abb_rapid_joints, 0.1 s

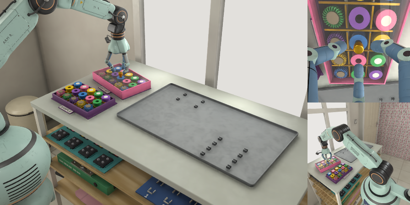R joints 94 51 67 10 63 31, -56 -640 81, 1 -1 -100, -64 -77 0, 45, tips 0 -30 146, 26 15 147, -26 15 147. Torso joints 266. Base. Camera -1076 319 737, 56 -65 -52, -77 -64 -2
MoveAbsJ [93.8,51.3,66.5,10.1,62.6,31.3], vmax, fine, tool0;
g_MoveTo 44.7;
Set_thumb [0.0,-30.2,146.2];
Set_index [26.4,15.2,146.5];
Set_middle [-26.3,15.1,146.5];
Set_torso [266.4];
Set_base [0.0,0.0,0.0];

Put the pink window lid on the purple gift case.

MoveAbsJ [94.3,47.2,67.4,9.8,65.9,31.4], vmax, fine, tool0;
g_MoveTo 44.9;
Set_thumb [0.0,-30.3,146.2];
Set_index [26.7,15.2,146.5];
Set_middle [-26.7,15.4,146.5];
